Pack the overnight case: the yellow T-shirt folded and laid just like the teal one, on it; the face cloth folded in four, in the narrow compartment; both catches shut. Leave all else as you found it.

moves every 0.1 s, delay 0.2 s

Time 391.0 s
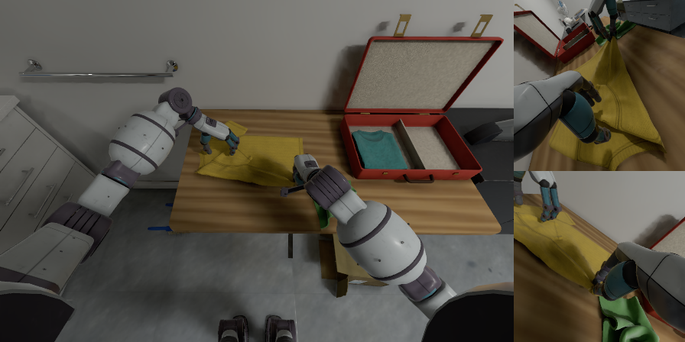C556 R535660350500599514500486599000t521548654i531565655m506561654e613637235 L461666388500600501400500497069t521487654i530397655m506397655e392620289 E500556

R501500504498501500500 L502500499
R502499508495501500500 L503501497
R502498511493502500500 L505501496
R502499513492502500500e495499525 L505501495500501500500
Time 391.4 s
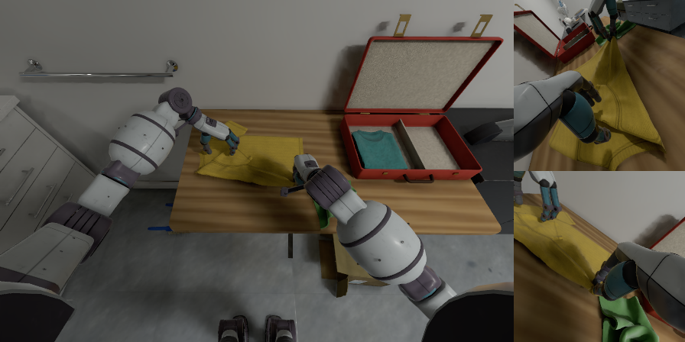C555 R535660351500599513501487599000t521548654i531565655m506561654e612637236 L462665388500600501400500497069t521487654i530397655m506397655e393621289 E500556

R501499514491502501500 L505500494
R502499516490502501500 L505501494
R502501516490501500500 L505501495499501500500
R502503517489501500500 L505501496
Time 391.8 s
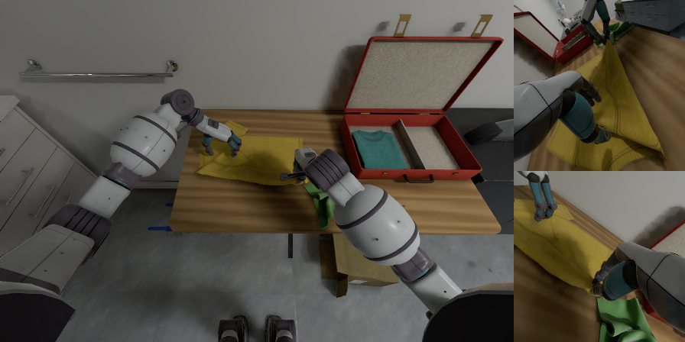C556 R536659355500600502503498600000t521548654i531565655m506561654e610637245 L464666386500600501400500498069t521487654i530397655m506397655e393621288 E500556

R501505517489501500500 L505501497500501500500
R501506517489501501500 L504502496500501500500
R502506515489500501500 L503502497
R502506514489500500500 L502502498500501500500
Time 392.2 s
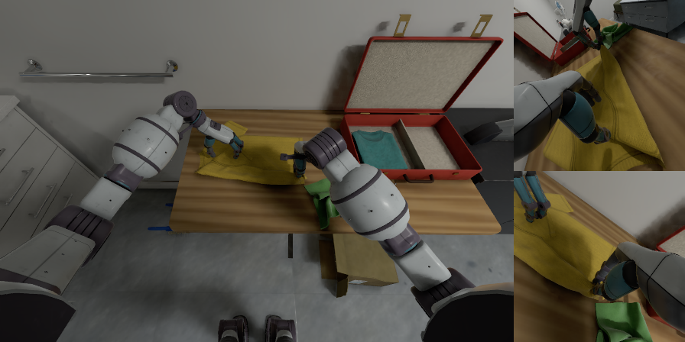C556 R537661361499599487505513599000t521548654i531565655m506561654e605637257 L466666384500600500400500499069t521487654i530397655m506397655e393622288 E500556

R502507512489500500500 L502504499
R501508511490500500500 L502505499
R501509510491500500500 L501506499
R501509509492500500500 L501506499
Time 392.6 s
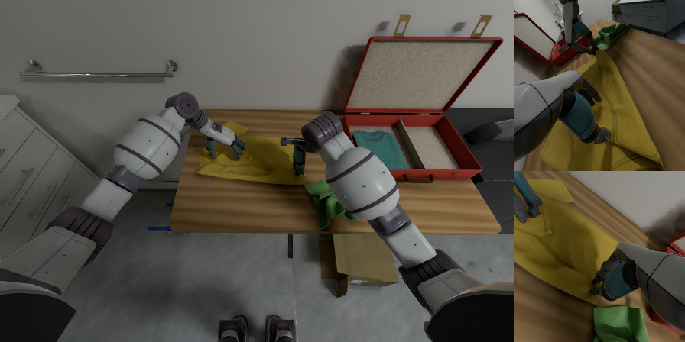C555 R537663366499596471505529595000t521548654i531565655m506561654e601635267 L467667383500600500400500500069t521487654i530397655m506397655e393622288 E500556

R501508507493500501500 L500506500
R501506505494500501500 L500505500
R501504503 L500503500
hold
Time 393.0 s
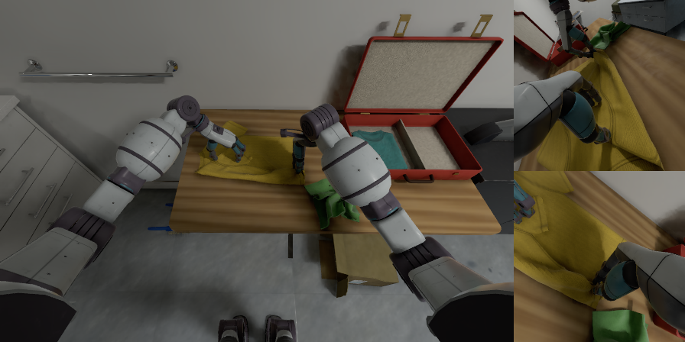C556 R538667369498591459505541591000t521548654i531565655m506561654e597634273 L467670383500600500400500500069t521487654i530397655m506397655e394623287 E500556

hold
hold
L499500498500499500500
L498500497500497500500
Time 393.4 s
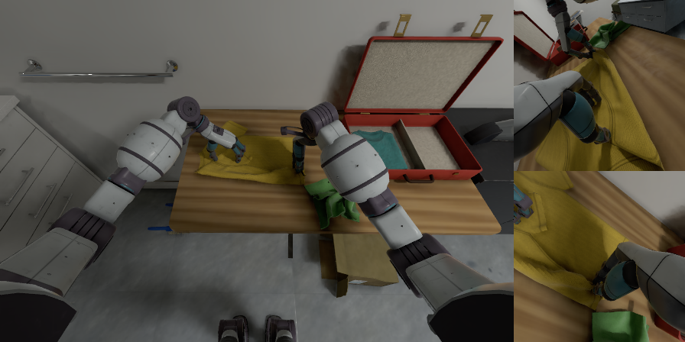C556 R538668370497590457504544590000t521548654i531565655m506561654e596634275 L467671383500600500400500500069t521487654i530397655m506397655e394623287 E500556

L497500495500496500500
L496500494500495500500
L496500494500495500500
L496500493500495500500
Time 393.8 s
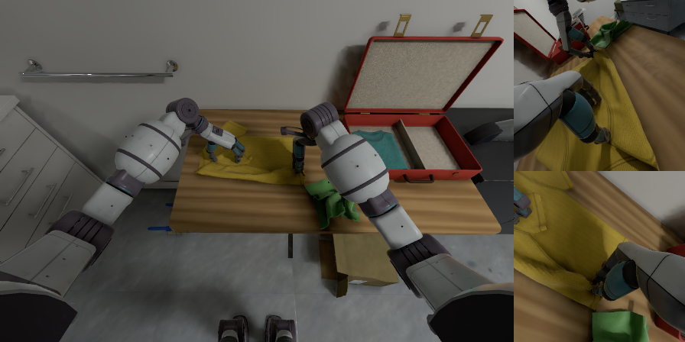C556 R538668370497590457504543590000t521548654i531565655m506561654e596634274 L467671382500600500400500497069t521487654i530397655m506397655e393624285 E500556

L496500493500495500500
L495501493500494500500
L495500493500494500500
L495501492500494500500
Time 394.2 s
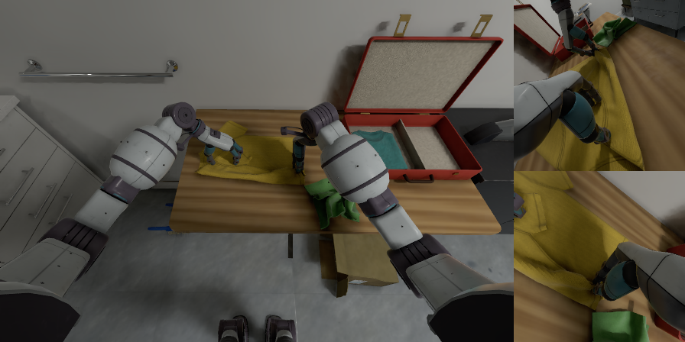C556 R538668370497590457504543590000t521548654i531565655m506561654e596634274 L465671379500600500401500489069t521487654i530397655m506397655e390625281 E500556

L496499493501494499500
L496500493500495500500
L496501493500495500500
L496500494500495500500
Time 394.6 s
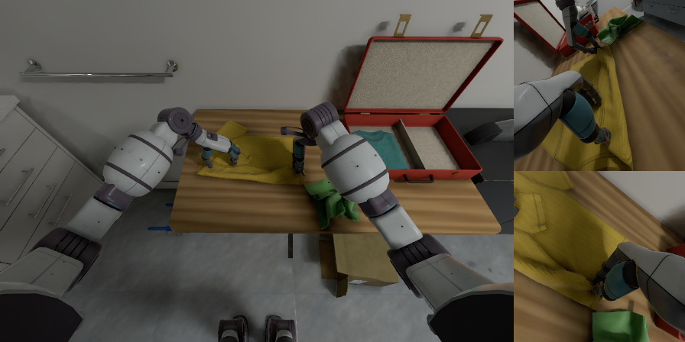C556 R538668370497590457504543590000t521548654i531565655m506561654e596634275 L463671376500600500402500481069t521487654i530397655m506397655e387627275 E500556

L497501494500496500500
L497500496500497500500
hold
R500500500499500500500
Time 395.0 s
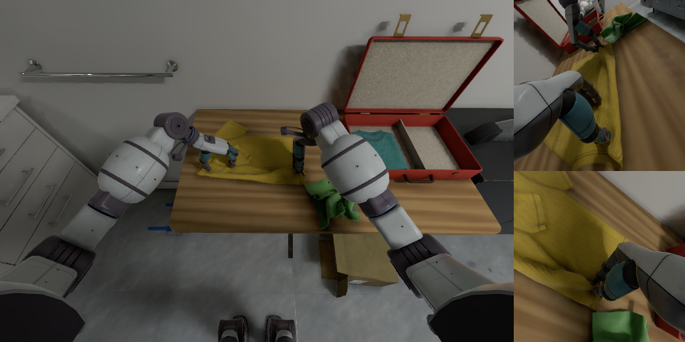C556 R538668370497590457504543590000t521548654i531565655m506561654e596634275 L461671374500600500403500474069t521487654i530397655m506397655e385627271 E500556

hold
hold
hold
L500501500
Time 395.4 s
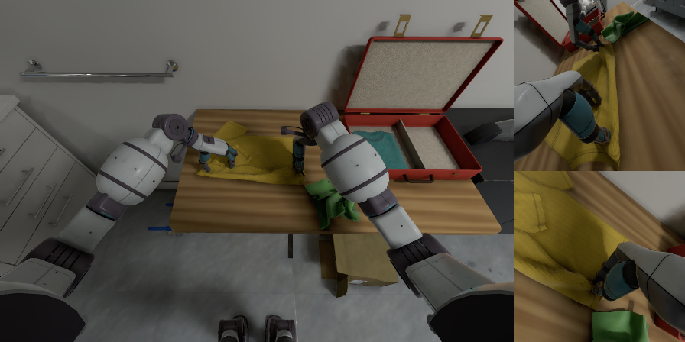C556 R538668370497590456504544590000t521548654i531565655m506561654e596634275 L461671373500600500404500473069t521487654i530397655m506397655e385627270 E500556

R500500499 L500502500
R500501499 L500502498
R500501498 L500501497500499500500
R500500498 L500501496
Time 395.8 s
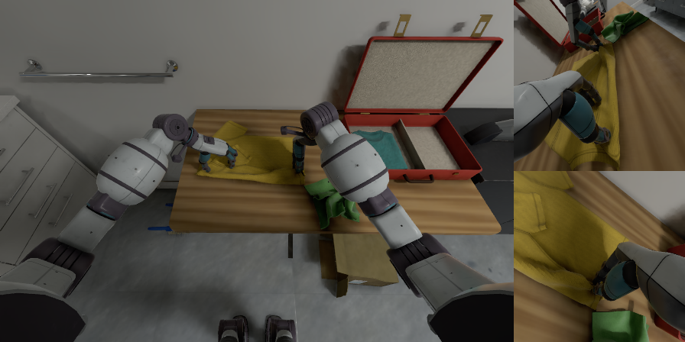C555 R538668370497590456504544590000t521548654i531565655m506561654e596634275 L461671373500600500404500473069t521487654i530397655m506397655e385628270 E500556

R500500498 L500500496500499500500
R500500498 L499500495
R500501498 L499500495500499500500
R500500498 L499501495
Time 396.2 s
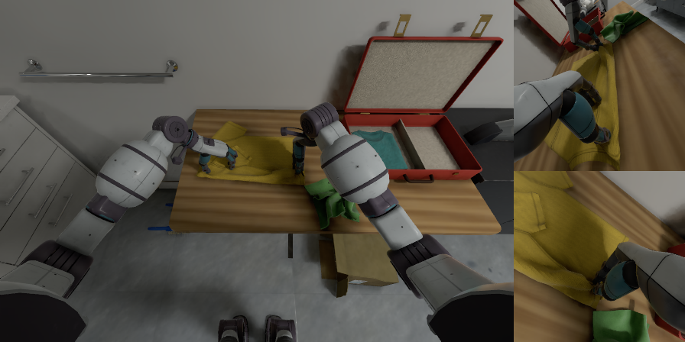C555 R538668369497590456504544590000t521548654i531565655m506561654e596634274 L461671372500600500404500472069t521487654i530397655m506397655e384628269 E500556

R500500498 L500500494500499500500
R500500498 L500500494
R500501498 L499501495500499500500
L499500497
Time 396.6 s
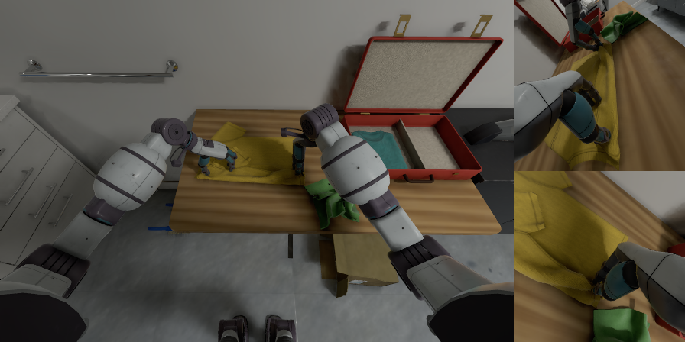C556 R538668368497590456504544590000t521548654i531565655m506561654e597634273 L461671370500600500404500470069t521487654i530397655m506397655e383628267 E500556

R500501499 L499500497
R500500499
hold
hold
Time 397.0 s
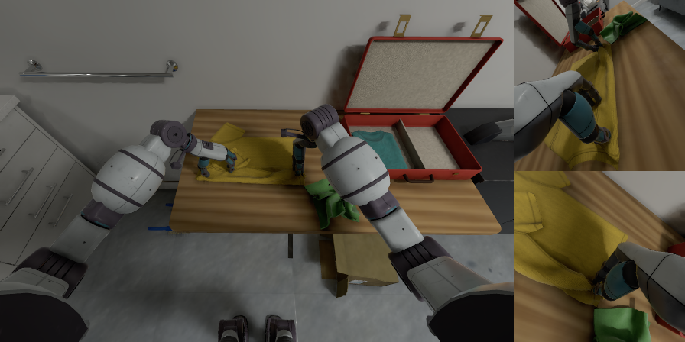C556 R538668368497590456504544590000t521548654i531565655m506561654e597634273 L461671368500600501405500470069t521487654i530397655m506397655e382628265 E500556

hold
R500501501t505536483i498475488 L499492502500497500500t500498500i500502500m500502500
R500502502t503525489i498485492m500497496 L498485503500494500500t500495500i500505500m500505500
R500501502t501504497i499506500m499511500 L498483505500492500500t500491500i500508500m500509500
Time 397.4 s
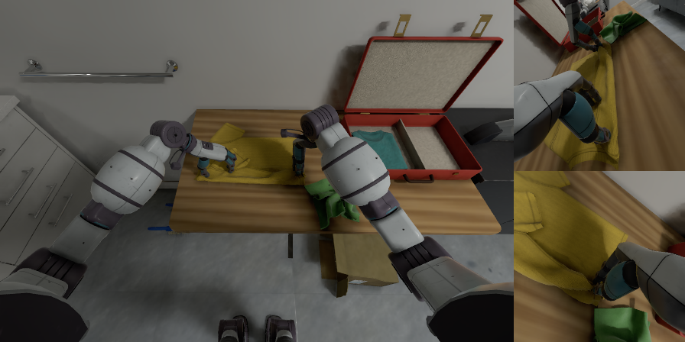C556 R538668368497590456504544590000t521548654i531565655m506561654e597634273 L460671368500600501405500470069t521487654i530397655m506397655e382628265 E500556

R500501502t500488499i500515500m500514500 L498488505500492500500t500490500i500510500m500511500
R500500503t501484500i501518500m500519501 L497492506500488500500t500494499i500504499m500502499e504505495
R500499504t500483501i501514499m500514501 L496495507500483500500t501481496i500513498m500506498
R500499504t500492501i500505499m500508501 L496497507500480500500t500501500i500502500m500502500
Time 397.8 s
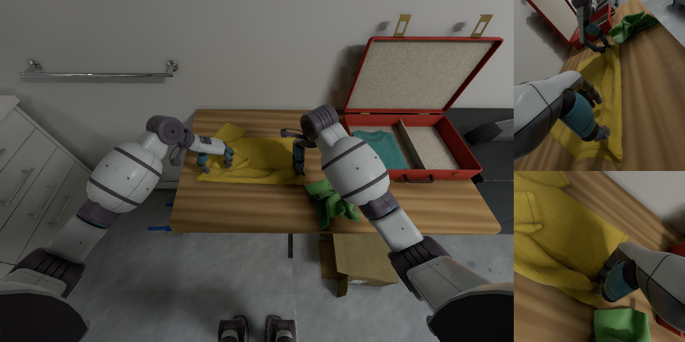C555 R538669368497590456504544590001t521549652i529571655m506569653e596634273 L460666369500600501408501460054t521479654i530404655m506405655e381628265 E500556

R500498504501500500500t500499501i500499500 L495497509500480501500t500503501i500499501m500500501
R500495504503500499500 L494498510500480501500t500494500i500505500m500504500
R500492505506500499500t500501500 L494499510501480500500t500501500i500499500m500501500
R501489506507500500500 L494500509501480500500m500501500
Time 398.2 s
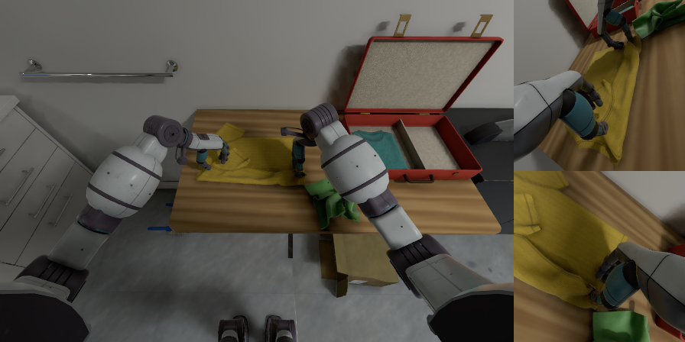C555 R538668370497590456504544590030t521533653i530583654m506582655e596634274 L458664373500600500422500438044t522473653i530410654m506409654e384631261 E500556

R501487506507500500500 L494499509501480501500
R500485508507500500500 L496499508500481501500
R500485509508500499500 L496500508500481501500
R501487509508500499500 L496501508501482501500
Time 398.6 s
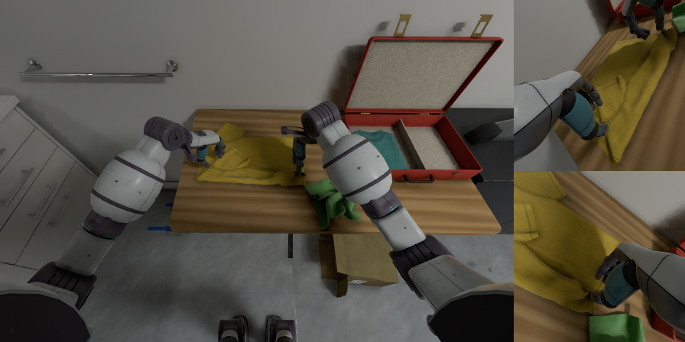C555 R538664373498593464505536593028t521534653i530582655m506583655e598633274 L455663377501600500443500418043t522473653i530410654m506410654e388634259 E500556

R501489509507500500500 L497502508501483501500
R501492510507502500500 L498503507501484500500
R501493512507503499500 L498504506500485500500
R501495513507503499500 L498505505500485501500e522510497
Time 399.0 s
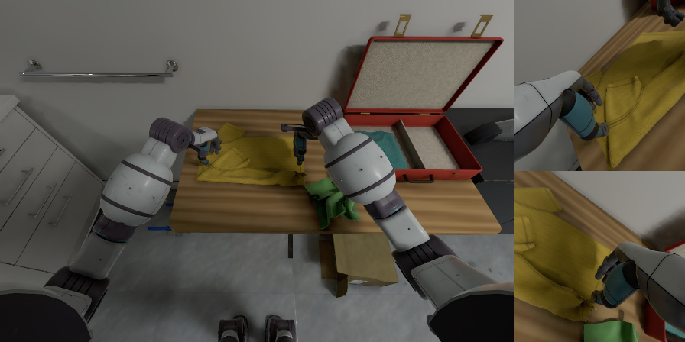C556 R538659377499597475505525597028t521534653i530582655m506582655e599633274 L453663380501600500466500406044t521474653i530409654m506410654e395638257 E500556

R501496513507503499500 L499505504500486501500
R501497514507503499500 L501506501500491501500
R502497515507504499500 L500506500
R501497517507504500500 L500507500
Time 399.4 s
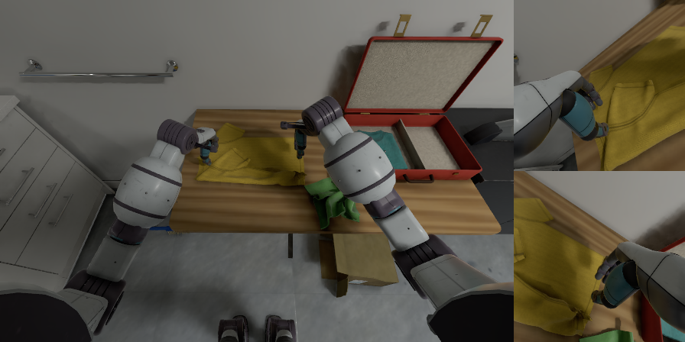C556 R539656383499599484509516598028t521534653i530582655m506582655e598633274 L453665382501600500486500401044t522474653i530409654m506410654e403642256 E500556

R501498517507503499500 L500508500
R502499518507503499500 L500509500
R502499517507503499500e499499504 L500508500
R502500511 L500505500
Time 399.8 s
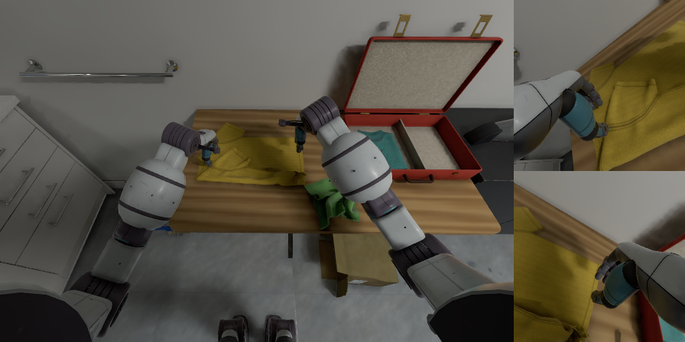C556 R540655390499600494515506599028t521534653i530582655m506582655e597633275 L453668382500600500490500401044t522474653i530409654m506410654e404643255 E500556

R501500504
L500500500
hold
hold
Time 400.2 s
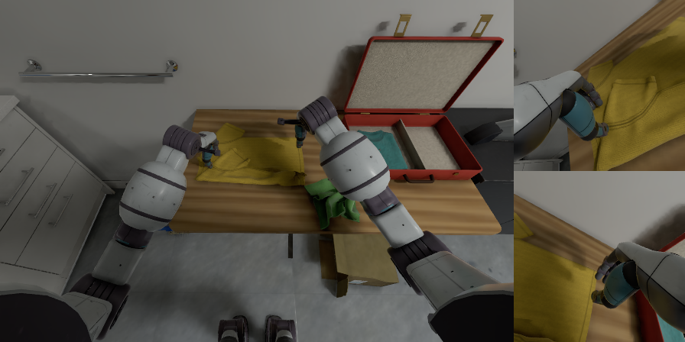C556 R540655395500600500517500598028t521534653i530582655m506582655e596633276 L452670382500600500489500401044t522474653i530409654m506410654e404643254 E500556

hold
L502502500
L504505500
L504506500
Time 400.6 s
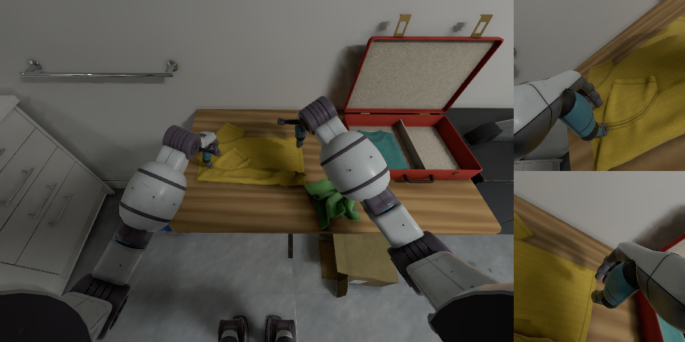C556 R540655395500600500517500599028t521534653i530582655m506582655e597633276 L453670382500600500489500401044t522474653i530409654m506410654e404643254 E500556

L502504500
L500503500
L500502500
Lt500501501
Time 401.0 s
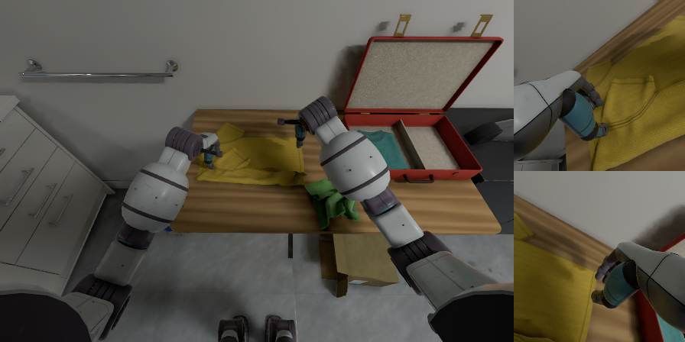C556 R540655395500600500517500599028t521534653i530582655m506582655e596633276 L454672382500600500489500401044t521474653i530409654m506410654e405644254 E500556

hold
Lt501504501i500498500m500497500
L500502498501502500500t501508500i500494500m500494500
L499502497501503500500t501513500i500491500m500491500
